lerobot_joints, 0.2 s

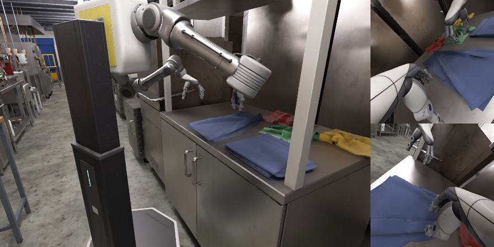R joints -3 63 -12 122 69 -56 -18, 484 -383 994, 3 0 -100, 66 75 2, 35, tips 15 26 134, 25 77 135, 7 77 135, -11 77 132. L joints 31 13 -58 118 13 -88 35, 489 -83 1017, 1 2 -100, -76 65 1, 97, tips 9 6 134, 25 -107 136, 6 -108 135, -11 -109 131. Torso joints 902. Base. Camera -532 -820 1280, 74 58 -32, 61 -79 -2
{"right_j1.pos": -2.5, "right_j2.pos": 62.6, "right_j3.pos": -11.9, "right_j4.pos": 122.4, "right_j5.pos": 69.4, "right_j6.pos": -56.5, "right_j7.pos": -18.5, "right_grip.pos": 33, "right_thumb_x.pos": 14.6, "right_thumb_y.pos": 26.2, "right_thumb_z.pos": 134.1, "right_index_x.pos": 24.9, "right_index_y.pos": 76.6, "right_index_z.pos": 135.5, "right_middle_x.pos": 6.6, "right_middle_y.pos": 77.3, "right_middle_z.pos": 135.1, "right_ring_x.pos": -11.1, "right_ring_y.pos": 77.0, "right_ring_z.pos": 131.5, "left_j1.pos": 31.0, "left_j2.pos": 12.5, "left_j3.pos": -57.9, "left_j4.pos": 117.8, "left_j5.pos": 13.2, "left_j6.pos": -88.2, "left_j7.pos": 35.3, "left_grip.pos": 94, "left_thumb_x.pos": 9.3, "left_thumb_y.pos": 6.3, "left_thumb_z.pos": 133.8, "left_index_x.pos": 24.8, "left_index_y.pos": -106.6, "left_index_z.pos": 135.7, "left_middle_x.pos": 6.4, "left_middle_y.pos": -107.7, "left_middle_z.pos": 135.5, "left_ring_x.pos": -11.4, "left_ring_y.pos": -108.6, "left_ring_z.pos": 131.5, "t1.pos": 901.6, "forward.pos": 0.0, "left.pos": 0.0, "turn_left.pos": 0.0}

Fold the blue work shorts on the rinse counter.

{"right_j1.pos": -2.8, "right_j2.pos": 61.0, "right_j3.pos": -14.2, "right_j4.pos": 122.6, "right_j5.pos": 67.4, "right_j6.pos": -56.6, "right_j7.pos": -18.6, "right_grip.pos": 34, "right_thumb_x.pos": 14.7, "right_thumb_y.pos": 25.0, "right_thumb_z.pos": 134.0, "right_index_x.pos": 24.9, "right_index_y.pos": 77.3, "right_index_z.pos": 135.5, "right_middle_x.pos": 6.5, "right_middle_y.pos": 76.4, "right_middle_z.pos": 135.2, "right_ring_x.pos": -11.1, "right_ring_y.pos": 76.9, "right_ring_z.pos": 131.6, "left_j1.pos": 33.0, "left_j2.pos": 12.4, "left_j3.pos": -58.7, "left_j4.pos": 112.1, "left_j5.pos": 12.3, "left_j6.pos": -84.3, "left_j7.pos": 39.9, "left_grip.pos": 100, "left_thumb_x.pos": 9.2, "left_thumb_y.pos": 10.0, "left_thumb_z.pos": 132.8, "left_index_x.pos": 24.7, "left_index_y.pos": -111.2, "left_index_z.pos": 135.2, "left_middle_x.pos": 6.4, "left_middle_y.pos": -112.6, "left_middle_z.pos": 135.4, "left_ring_x.pos": -11.4, "left_ring_y.pos": -112.5, "left_ring_z.pos": 131.4, "t1.pos": 902.0, "forward.pos": 0.0, "left.pos": 0.0, "turn_left.pos": 0.0}
